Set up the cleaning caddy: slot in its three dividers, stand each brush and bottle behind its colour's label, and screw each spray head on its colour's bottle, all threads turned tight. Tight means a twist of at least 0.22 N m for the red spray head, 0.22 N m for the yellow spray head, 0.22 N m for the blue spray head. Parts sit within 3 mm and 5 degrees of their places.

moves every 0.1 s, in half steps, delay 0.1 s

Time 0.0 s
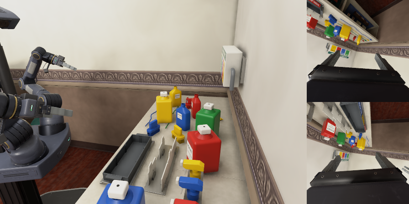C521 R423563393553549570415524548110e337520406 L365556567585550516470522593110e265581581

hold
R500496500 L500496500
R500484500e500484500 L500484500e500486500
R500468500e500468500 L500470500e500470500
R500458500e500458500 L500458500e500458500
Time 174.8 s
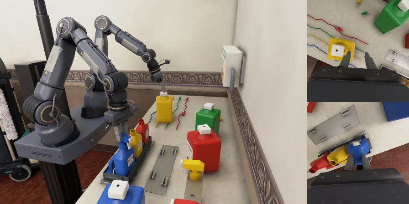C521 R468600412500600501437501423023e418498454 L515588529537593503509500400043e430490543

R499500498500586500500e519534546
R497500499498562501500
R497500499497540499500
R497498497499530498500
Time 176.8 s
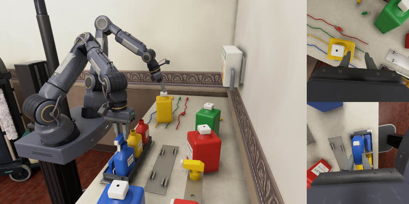C521 R468601412500600500406500534023e426513471 L515588530537593503509500400043e430490543

R499500498500510500500
R497500499500500500500
hold
hold
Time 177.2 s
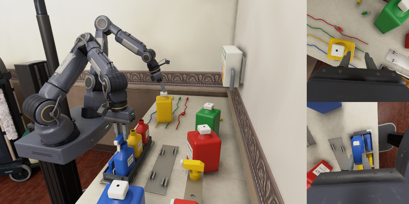C521 R468601412500600500407500536023e426513471 L515588530537593503509500400043e430490543

hold
hold
R497500499500492500500
R497500499500484500500
R497500499500484500500
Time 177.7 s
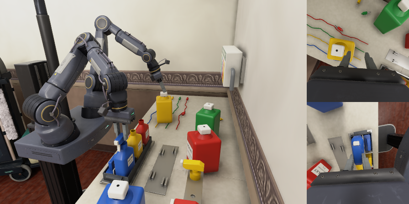C521 R468601412500600500406500533023e426513471 L515588530537593503509500400043e430490543

R497500499502488499523
hold
R497500499500498500500
hold
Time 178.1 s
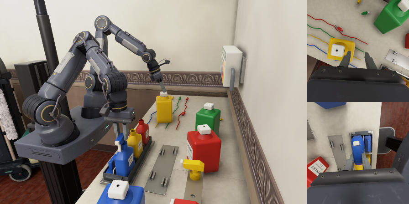C521 R468601412500600501403500526023e425511470 L515588530537593503509500400043e430490543

hold
hold
R497496499
R497484499
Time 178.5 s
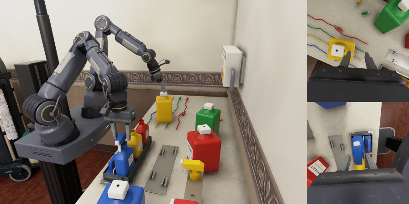C521 R468601412500600500403500526046e425511470 L515588530537593503509500400043e430490543

R499470498
R502454495499496498500
R512444491499492498500e486486492
R534456477500484496500e511490477
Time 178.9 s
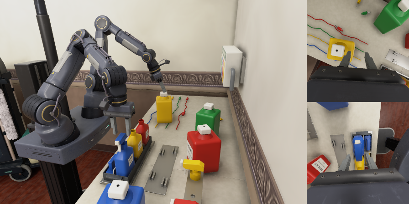C521 R468593411501600500403501524046e423509470 L515588530537593503509500400043e430490543

R560476461497474492509
R577494448494462489500
R582504446493450486500
R579508449490442485500e539494443
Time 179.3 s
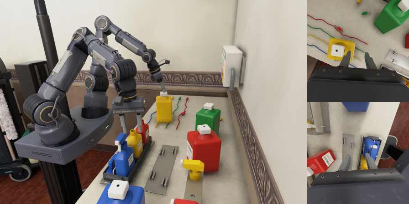C521 R482589403507600498400507501046e428507462 L515588530537593503509500400043e430490543

R574508453487436483500e531496446
R570508457485434482500e524494449
R565508457480432482500e519494448
R565508457477432483500e519496448
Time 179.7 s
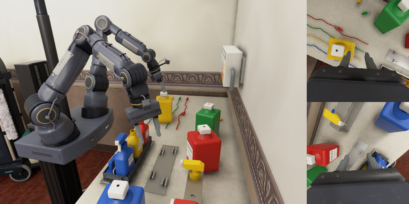C521 R499591393520598495413516454055e435506450 L515588530537593503509500400043e430490543

R568506458477434485500e521500447
R573504456475438486500
R577504450474442486500
R581504449476450487500
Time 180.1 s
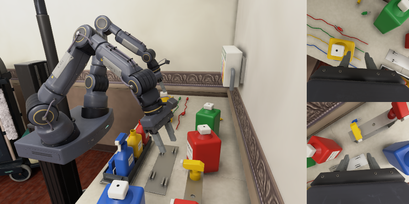C521 R515592383534594491446511416055e440506438 L515588529537593503509500400043e430490543

R585504447479460491500
R573508454485472493500e544542458
R550512467492484495500
R528512483497492497500
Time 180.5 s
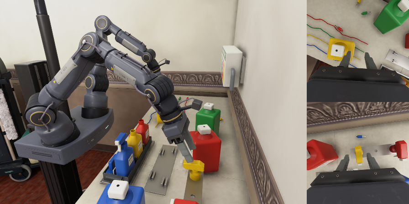C521 R531594373542590489471501404055e449513427 L515588529537593503509500400043e430490543

R510510492497496499500
R502506499
R497504499499500498500
hold
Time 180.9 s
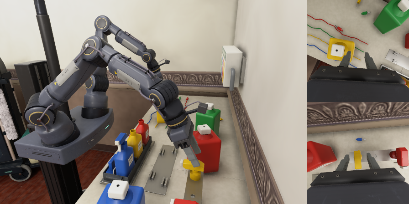C521 R534596371543589488474500403055e451516424 L515588529537593503509500400043e430490543

hold
R498498501
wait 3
R498506501
R499516503500502500500
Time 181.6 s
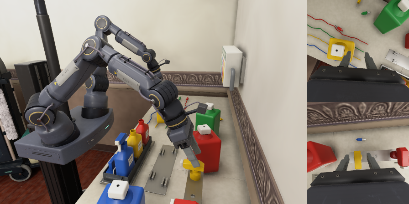C521 R534596371544589488474500403055e451516424 L515588529537593503509500400043e430490543

R499528503
R499536503
R498530501
R498520501500500500460
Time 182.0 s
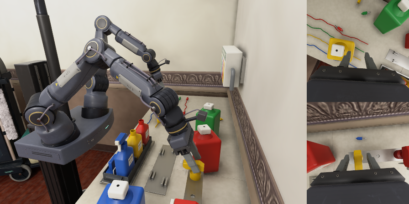C521 R535602372543589488473500404055e453518424 L515588529537593503509500400043e430490543

R498510501500500500460
R498504501500500500460
hold
R497498499500500500460
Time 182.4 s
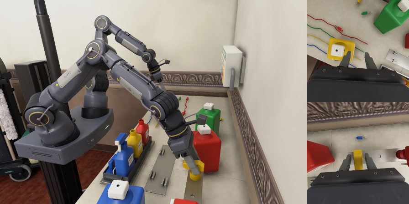C521 R535605372543589488473500404036e454519423 L515588529537593503509500400043e430490543

R497498499500500500472
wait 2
R498496501
R498486501
R497470499
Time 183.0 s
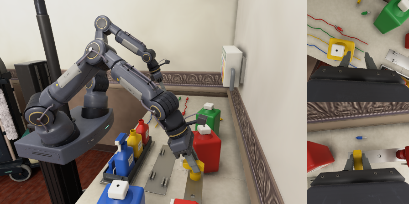C521 R535605372543589488473500404023e454519423 L515588529537593503509500400043e430490543

R497444499
R498422501e483480513
R498406501e481478513
R498406501e481480507
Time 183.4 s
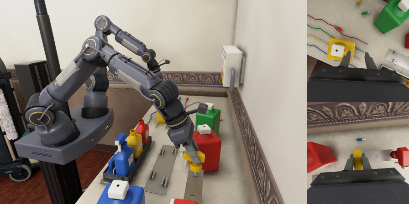C521 R535594372543589488473500404023e451515425 L515588529537593503509500400043e430490543

R497404499e481480501
R496408501
R487424511499496498500
R476442526500488500500
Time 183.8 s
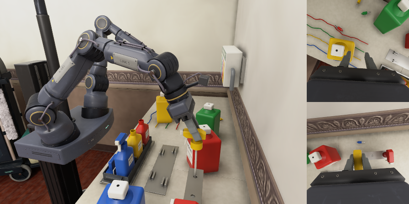C521 R534574372543589488473500404023e447511426 L515588529537593503509500400043e430490543

R454458549500480500500
R438470570500472500500
R431478579500462500500e423448518
R431484579501454502500e425456504
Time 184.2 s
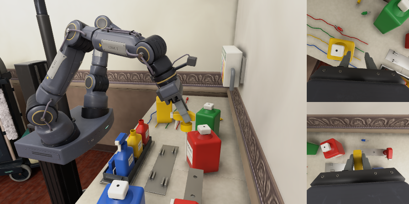C521 R526564382545589494487500401023e434501429 L515588529537593503509500400043e430490543

R434488576501448502500e426460489
R437488572500444500500e432468476
R438488570502440499500e438474470
R438488570501440502500
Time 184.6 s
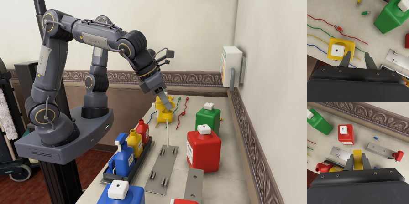C521 R512561399544589511525499403023e418492427 L515588529537593503509500400043e430490543

R440488567501440502500
R436488570500438500500
R434488569500442500500
R431488572501446502500
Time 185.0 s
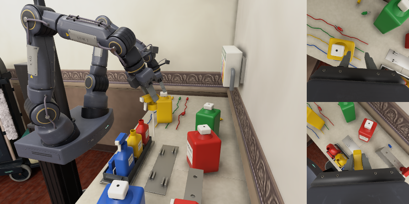C521 R499559414535589529565500424023e406488420 L515588529537593503509500400043e430490543

R428488576501452502500e455494482
R425490579500458500500e451494482
R431498572500468500500e454496479
R439510561501478502500e463500480
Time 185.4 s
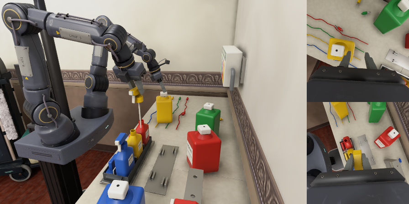C521 R484557430522589539588499452023e395486415 L515588529537593503509500400043e430490543

R463522537501488502500e484500491
R480530520500492500500e498500501
R492526507
R496516501
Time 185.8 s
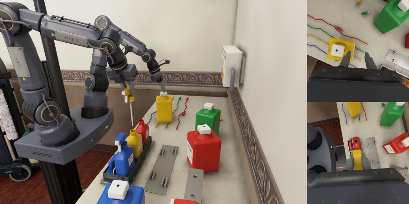C521 R475561440516589542593500464023e391486413 L515588529537593503509500400043e430490542

R497506499502500499500
hold
hold
hold
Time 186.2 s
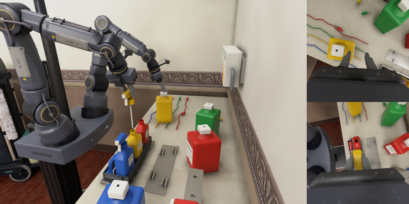C521 R475564440516589543593500464023e391486413 L515588529537593503509500400043e430490543

hold
R499512498
R499532496498498501500
R499558498
R500578504496500501500
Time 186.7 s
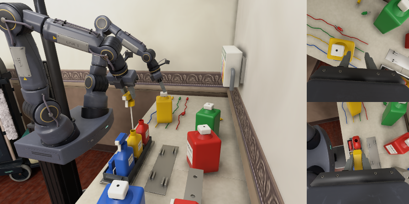C521 R475567439516589542593500464023e393486414 L515588529537593503509500400043e430490543

R500590513482500504500e549504557
R502592518470500507500e556508582
R501578515472500506500e549512576
R498562505481500505500
